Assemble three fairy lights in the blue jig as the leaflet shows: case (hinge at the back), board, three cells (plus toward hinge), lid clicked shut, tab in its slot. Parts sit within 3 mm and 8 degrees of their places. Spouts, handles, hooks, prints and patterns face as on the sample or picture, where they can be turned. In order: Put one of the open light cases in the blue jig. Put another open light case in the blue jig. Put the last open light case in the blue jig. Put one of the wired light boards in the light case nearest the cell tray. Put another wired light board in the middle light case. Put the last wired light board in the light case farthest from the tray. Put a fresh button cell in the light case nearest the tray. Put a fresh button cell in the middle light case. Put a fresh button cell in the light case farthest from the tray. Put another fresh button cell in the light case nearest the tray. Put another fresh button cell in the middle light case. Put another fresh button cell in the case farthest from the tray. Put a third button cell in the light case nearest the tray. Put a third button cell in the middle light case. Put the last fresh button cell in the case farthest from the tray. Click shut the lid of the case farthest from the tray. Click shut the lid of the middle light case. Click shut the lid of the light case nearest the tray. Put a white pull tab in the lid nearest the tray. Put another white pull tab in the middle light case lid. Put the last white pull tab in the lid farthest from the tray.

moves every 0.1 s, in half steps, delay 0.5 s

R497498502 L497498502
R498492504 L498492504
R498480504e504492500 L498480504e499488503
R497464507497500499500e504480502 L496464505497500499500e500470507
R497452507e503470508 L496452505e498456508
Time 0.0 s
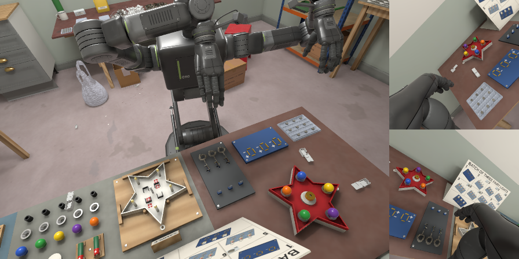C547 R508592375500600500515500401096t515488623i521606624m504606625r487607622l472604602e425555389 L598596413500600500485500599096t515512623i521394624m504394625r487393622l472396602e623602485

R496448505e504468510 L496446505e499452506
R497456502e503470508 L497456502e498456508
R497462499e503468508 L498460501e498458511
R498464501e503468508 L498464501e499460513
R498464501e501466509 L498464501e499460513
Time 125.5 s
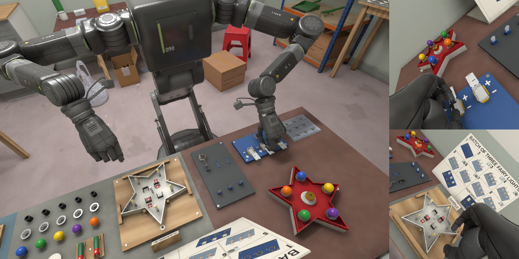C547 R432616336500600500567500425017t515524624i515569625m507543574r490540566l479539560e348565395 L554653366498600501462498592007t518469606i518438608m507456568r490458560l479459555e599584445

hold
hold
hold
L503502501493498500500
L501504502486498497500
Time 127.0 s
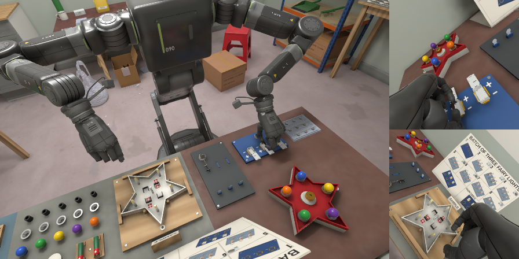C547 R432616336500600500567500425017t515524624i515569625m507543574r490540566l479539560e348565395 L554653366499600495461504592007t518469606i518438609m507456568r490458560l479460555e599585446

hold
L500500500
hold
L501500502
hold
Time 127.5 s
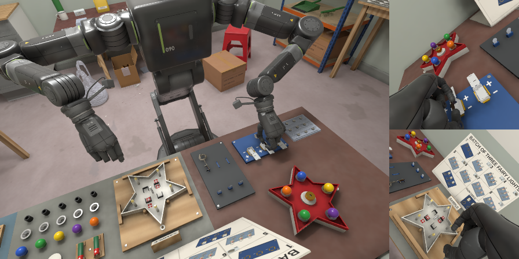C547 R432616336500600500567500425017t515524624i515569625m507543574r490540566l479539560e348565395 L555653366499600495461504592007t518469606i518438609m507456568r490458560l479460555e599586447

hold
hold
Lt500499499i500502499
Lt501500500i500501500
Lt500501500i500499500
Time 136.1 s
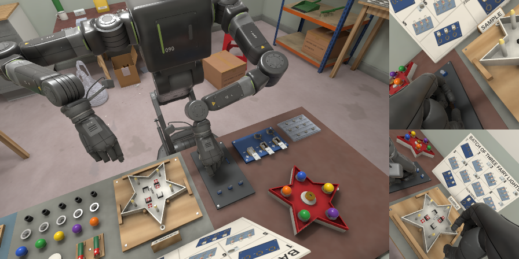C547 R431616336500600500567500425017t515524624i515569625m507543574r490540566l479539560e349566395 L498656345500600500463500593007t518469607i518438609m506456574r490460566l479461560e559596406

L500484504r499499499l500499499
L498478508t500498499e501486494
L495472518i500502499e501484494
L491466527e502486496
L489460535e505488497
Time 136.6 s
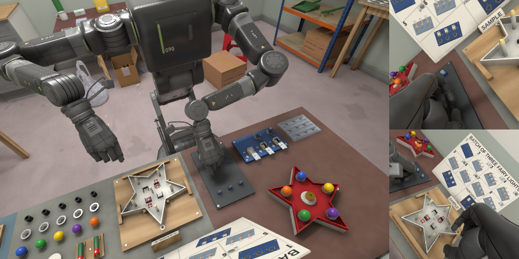C547 R432616336500600500567500425017t515524624i515569625m507543574r490540566l479539560e349566395 L499656345500600500463500593007t518469606i518438608m506456570r490460561l479461556e559596406

L490450540e507484496
L501446542e513480499
L515444543e525478506
L537452543t500497499e541478517
L562462541t500496498i500503499m500500499r500499499e560480531
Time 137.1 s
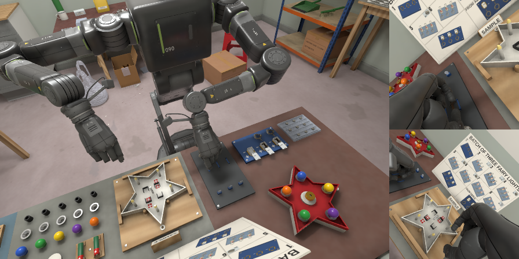C547 R432616336500600500567500425017t515524624i515569625m507543574r490540566l479539560e349565395 L497649349500600500463500593007t518469607i518438608m506456568r490459560l478460555e560593405

L582478543i500504499l501500499e575484547
L596490543t500495498m500499498r500499498l501499498e583486564
L602498542t500496498e586486576
L599504541t500497499i500503499m500500499e578488583
L586510535m500500501r500500501l500500501e564492578
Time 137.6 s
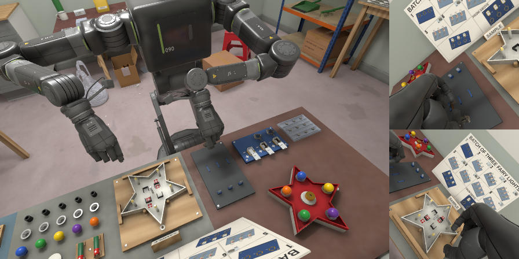C547 R431616336500600500567500425017t515524624i515569625m507543574r490540566l479539560e349566395 L501636360500600499463501593007t518469607i518438608m506456568r490459560l478460555e566588407

L569518527e547496567
L550526516
L533532500
L524532485
L518526472
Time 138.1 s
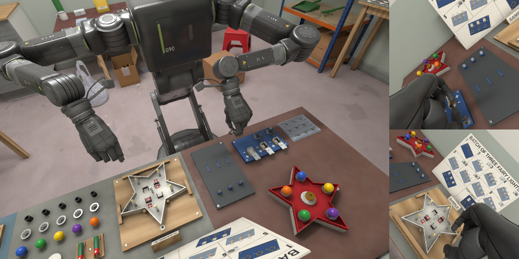C547 R432616336500600500567500426017t515524624i515569625m507543574r490540566l479539560e349566395 L526635371500600500463500593007t518469606i518438609m506456566r490458558l479459553e588584425

L516524466
L515524464
L515522467
L512522471
L511520479
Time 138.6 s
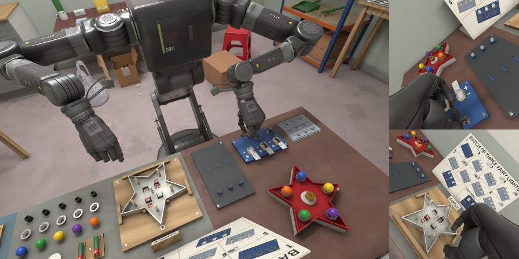C547 R431616336500600500567500425017t515524624i515569625m507543574r490540566l479539560e348566395 L537642371500600500463500593007t518469607i518438609m506456567r490458560l478459554e595585436

L506516487
L505512492e497500495
L503508498
hold
hold
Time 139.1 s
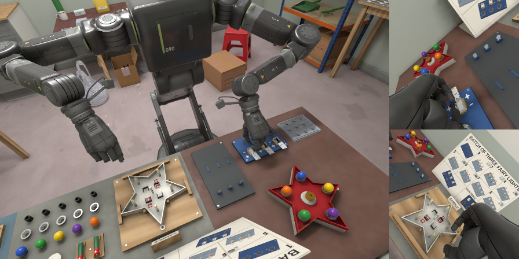C547 R432616336500600500567500425017t515524624i515569625m507543574r490540566l479539560e348566395 L540648363500600500463500593007t518469607i518438609m506456567r490458560l478459554e593588435

hold
hold
L501500502497500507500
L501500502495500510500
L503502501494502513500
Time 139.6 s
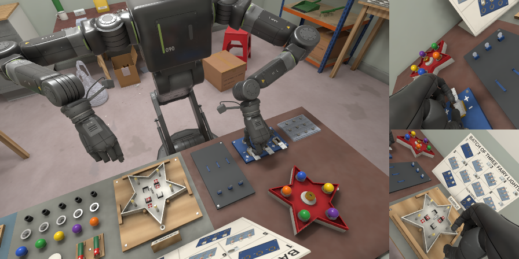C547 R432616336500600500567500425017t515524624i515569625m507543574r490540566l479539560e348566395 L541651361500600500463500593007t518469607i518438609m506456567r490458560l478459554e592589434

L501504502494502513500
L501506502
L500504500
L502502499
hold
L504500502
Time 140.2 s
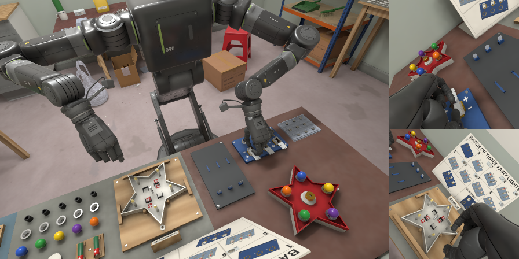C547 R432616336500600500567500425017t515524624i515569625m507543574r490540566l479539560e348566395 L541652361494600497463500593007t518469607i518438609m506456567r490458560l478459554e594589437

L504500502
hold
L501500502
hold
L500500500
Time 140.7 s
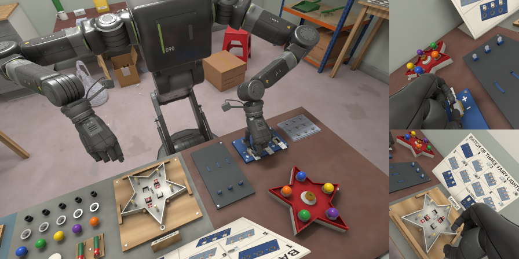C547 R431616336500600500567500425017t515524624i515569625m507543574r490540566l479539560e348566395 L541653360491599496463501593007t518469607i518438609m506456567r490458560l478459554e594590438

L500500500
hold
L501500502
hold
L501500502
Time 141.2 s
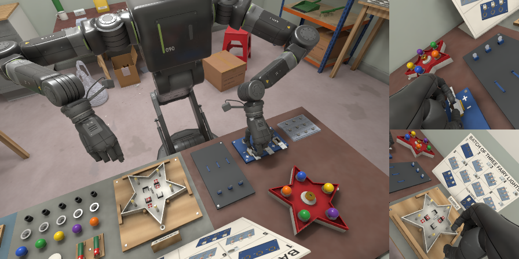C547 R432616336500600500567500425017t515524624i515569625m507543574r490540566l479539560e348566395 L541653361491599496463501593007t518469607i518438609m506456567r490458560l478459554e594590439

hold
hold
Lt500498499r500500501
Lt500499500i500501500r500500501
Lt500501500i500499500r500500499
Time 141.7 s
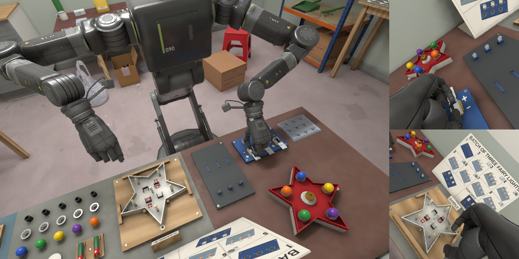C547 R432616336500600500567500425017t515524624i515569625m507543574r490540566l479539560e348566395 L541654361491599496463501593007t518469607i518438609m506456567r490458560l478459554e594591438

Lt500502500i500498500r500500499
Lt500503500i500497500
Lt500501500
hold
L501496502
hold
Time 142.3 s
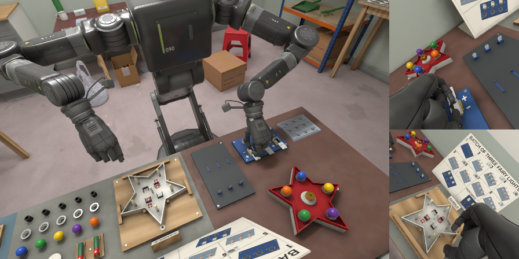C547 R432616336500600500567500425017t515524624i515569625m507543574r490540566l479539560e348566395 L541654361491599496463501593008t518469607i518438609m506456567r490458560l478459554e594591438

L504492500498500497500m500500502r500500502l500500501
L507490496495500492500i500500499m500501504r500500503l501502503
L509492492490500485500m500501505r500499503l500501504
L512496490490502480500m500501505r500500502l501502503
L510502494493502485500m500500503r500500502l500500502
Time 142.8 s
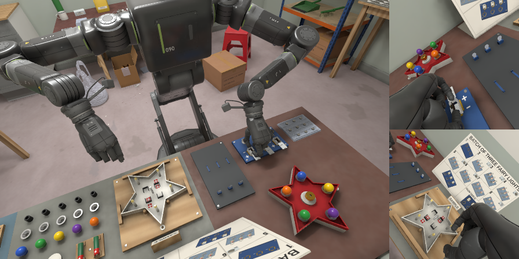C547 R432616336500600500567500425017t515524624i515569625m507543574r490540566l479539560e348566395 L541654361491599496463501593010t518470607i518435609m506456567r490458559l478459554e594591438

L505506497497500492500
L503508501498500497500r500500502l500500501
L503506501m500500501r500501501
Lr500501501
L501498502r500501501
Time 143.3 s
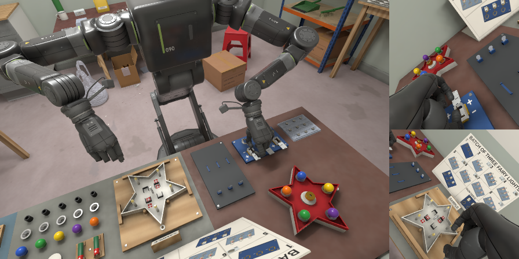C547 R432616336500600500567500425017t515524624i515569625m507543574r490540566l479539560e348566395 L543652359502599490465510593010t518471607i518435608m506457573r490458563l479461558e594591437

L501488502
L501476502e504484495
L503474501
L503480501
L501490502
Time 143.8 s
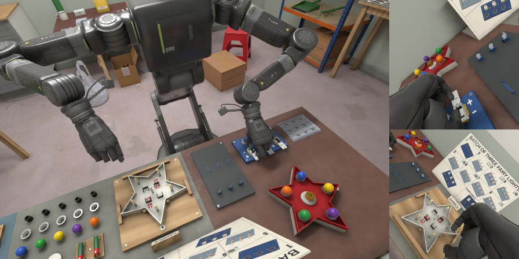C547 R432616336500600500567500425017t515524624i515569625m507543574r490540566l479539560e348566395 L544654358504599488465512593010t518470606i518435608m506457574r490459565l478461559e593592437

hold
hold
L501494502t500497500i500503500
L505490504500502500500t500499499i500502499
L516486511500510500500t500496498i500504498m500500497r500500498l501499498
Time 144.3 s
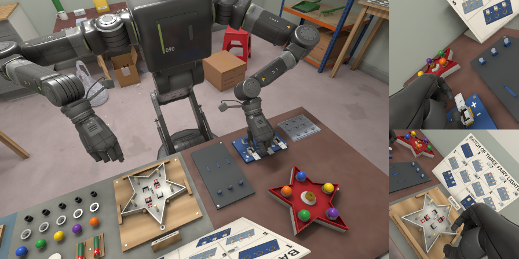C547 R432616336500600500567500425017t515524624i515569625m507543574r490540566l479539560e348566395 L544649358504599488465512593010t518470607i518435608m506457574r490460566l478461559e594589437

L525488517501518502500t499500500i500501500m500499500r500500501l500500501
L537494529503526501500t500499500i500502500m500500499r500500499l501500500
L546500535503532501500t500501501i500501501m500500502r500500501l500500501
L552502538503536501500t501500500i500501500m500500501
L553504540503538501500t500497499i500503499m500500498r500500498l500500498e530456573
L553506540503538501500t500499500i500501500m500499500r500500501l500500501e523456566
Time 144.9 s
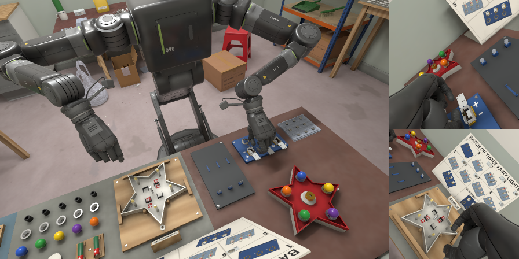C547 R431616336500600500567500425017t515524624i515569625m507543574r490540566l479539560e348566395 L544648359504599489467512593007t518469606i518437607m506457574r490460566l478461559e595588438

L555504539503540501500m500500501l500500501
L553506540503540501500i500499501
L551504536503540501500
L547504534503536501500e505460527
L545502531502532499500e503466519
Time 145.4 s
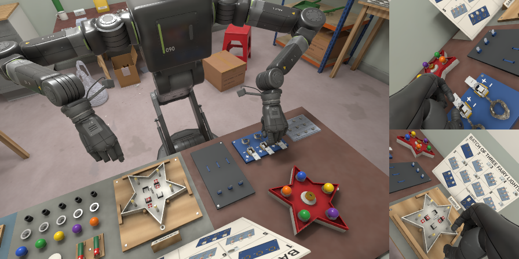C547 R432616336500600500567500425017t515524624i515569625m507543574r490540566l479539560e348566395 L557648368501600490497510599005t518468606i518439607m506457573r490460565l479461559e604580456

L543504530502530499500e501488521
L543504530502532499500
L545506533502534499500
L548504536502538499500
L550504537503540498500
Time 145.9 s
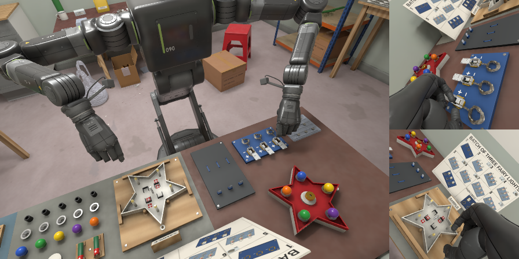C547 R432616336500600500567500425017t515524624i515569625m507543574r490540566l479539560e348566395 L569649377498600493529507595004t518467606i518439608m506457574r490460566l478461560e607569468

L550504537502540499500
L550504537502540499500
L550504537502540499500
L551506536503540498500
L547508534502538496500
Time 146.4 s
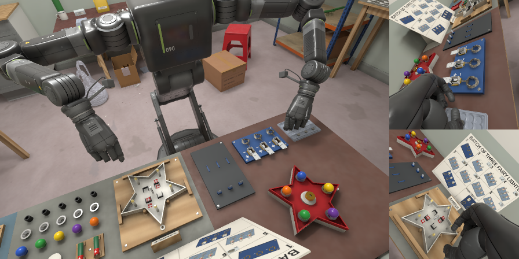C547 R432616336500600500567500425017t515524624i515569625m507543574r490540566l479539560e348566395 L581651385497600495555506583004t518467606i518439608m506457574r490460566l478461560e607570475

L541510531501532497500
L531512523502524499500e499500484
L521514515502516499500
L510512508
L502508503
